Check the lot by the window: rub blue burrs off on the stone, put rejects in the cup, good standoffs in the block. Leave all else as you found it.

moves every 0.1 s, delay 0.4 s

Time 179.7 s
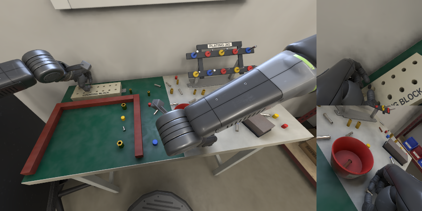C549 R531602299501600500583499556000t518535607i519555608m507544574r490540566l478539560e576516293 L421592361503599512514511402008t517470606i518437609m506457571r490458562l478461557e375543268

R501498499t500505498i501495498m500500497r500500497l500500497 L501497499
R501495499m500500497 L501502499r500501501
R501490499i501495498m500500497r500500497l500500498 L501503499
R501484499m500500497r500500497l501501498
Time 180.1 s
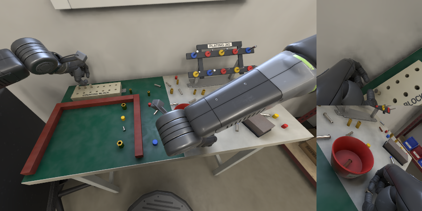C549 R531602299500600500583500556000t518536606i519554607m507544572r490540564l479539558e576516293 L421585361503599512514511402007t518469606i518437608m506457574r490458564l479461559e375541268

R500477500500498500500
R500473503500495500500t501505498m500500497r499501497l500501498
R498471510500488500500
R497475517500480500500e517488487
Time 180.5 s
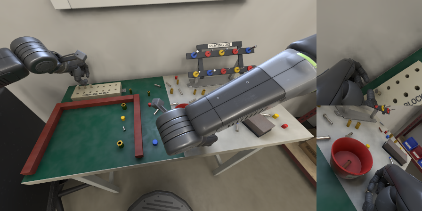C549 R531601299500600500583500556000t517536606i519553607m507544568r491540561l479539555e577515293 L421585361503599512514511402007t518469606i518437608m506457574r490460565l479461560e375541268

R495482525500472501500m500501498r500501499l500501499e521494488
R494488530501466501500
R494493532501463500500
R494497531501465500500i501495497r500501499
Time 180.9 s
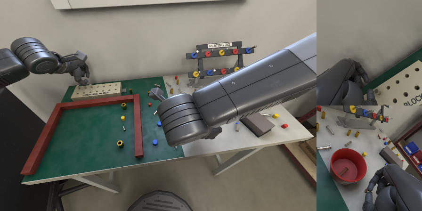C549 R530591301501600500578500563000t517536606i519553608m507544564r490541557l479541552e581510289 L421585361503599512514511402007t517469606i518437608m506457574r490460566l479461560e375541268

R495502526500471500500
R496506518500478500500
R498508510501487501500
R499508504501494501500
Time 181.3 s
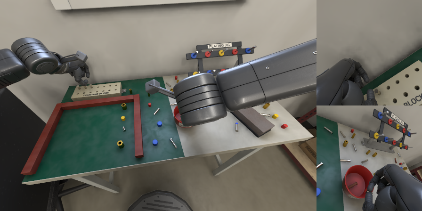C549 R528586311500600500549500587000t517536606i519553608m507545563r490542557l478542551e591511285 L421585361503599512514511402007t517469606i518437608m506457574r490460566l479461560e375541268

R500505501
hold
hold
hold
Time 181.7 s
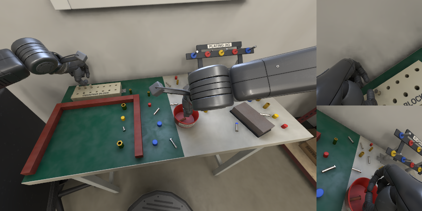C549 R525587321501600500512500599000t517536606i520553608m507545563r490542556l478542551e598516284 L421586361503599512514511402007t517469606i518437608m506457574r490460566l479461560e375541268

R501501498 L508496498500501498500t500503500i500497500
R501503498t501504499i500496498e499498500 L517493496500502495500
R501505499t500501499i500499499 L532488493501503491500
R501504499500499500500t500499500i500501500 L544484491501505487500e505494504
R501502499t500499500i500501500 L553481489501506484500e506493509
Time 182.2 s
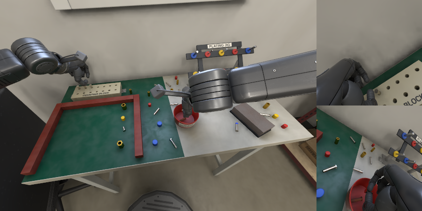C549 R525589321500600500511500599000t517536606i520553608m507545563r490542556l478542551e598517285 L421585361503599512514511402007t518469606i518437608m506457574r490460566l479461560e375541268

Rt500498500i500502500 L559479488500506482500e507493511
Rt500497501i500502500 L563479488499507481500e509494514
Rt500494502i500507500m500500502r500499501l500499501 L562479488499507481500e511494516
R501496499t500497500i499507500m500499506r500497503l500498504 L562479488499507481500e512494517
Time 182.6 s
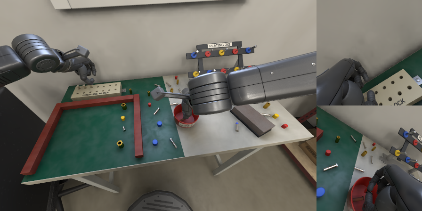C549 R525591321500600500511500599000t517535606i520554608m507545563r490542556l478542551e598517285 L433581359515598512511511401011t518472606i518434608m506457574r490460566l479461560e376540269

R500491498500501500500t501500499m500498507r500499506l500499503 L562479488499507481500e513495518
R499486494500504500500i499502500m499499507r500499505l501499505 L559481488499507482500e515496520
R497484488500508500500t500499500i499502500m499500505l501499504 L555486489498506484500e517499521
R492488476500516500500m500501504r500500502l501499504 L545493491498504488500e516499519
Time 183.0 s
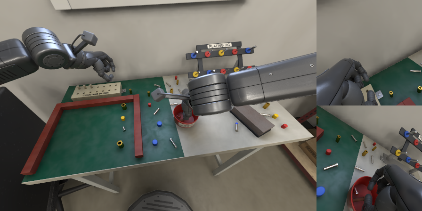C549 R525591321500600500510500599005t517532607i519558608m507545563r490542556l478541551e597517285 L459573355540591510504509400011t518472606i518434608m506457574r490460566l479461560e379537275

R487495464500524500500r500500502l500500502 L536500493499503491500e514501516
R484505455500531500500r500500502 L522504495
R483513451500534500500r500500502l500500501 L512505497
R485518456500530500500r500500502e443498514
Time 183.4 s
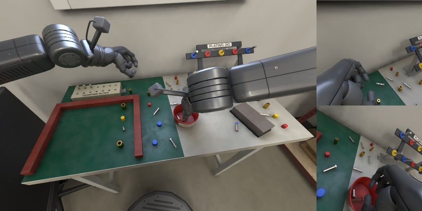C549 R525587319500600500516500599007t518531606i518563608m506543572r490540562l479539557e596514284 L483566351562578503497507400012t518472606i518434608m506457574r490460566l479461560e385535283

R489519466500523499500e454502511
R494516479499515500500e471507508 L501499499500500500500
R498512489499507500500 L502499499
R500506496
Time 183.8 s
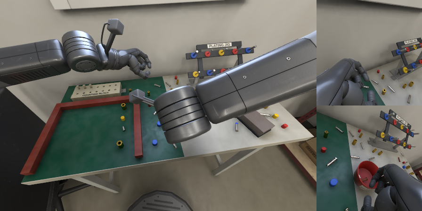C549 R519588303500600500552500585010t517529607i518564608m507544574r490540565l479539559e578509289 L494567349568573501495506400012t518472606i518434608m506457574r490460566l479461560e390536288

hold
hold
hold
R500504499500501500500
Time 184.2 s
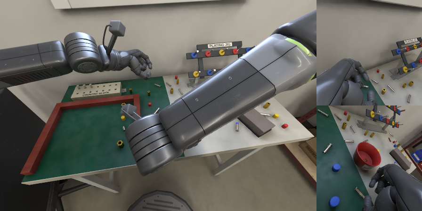C549 R516594293500600500571500571010t517529607i518564608m507544574r490540566l479539560e565511292 L495567349568573501495506400012t518472606i518434608m506457574r490460566l479461560e390536288

R500509499500502500500
R500514499500503500500
R500515499500503500500t500503500i500497500
R500512499t500505500i500495500
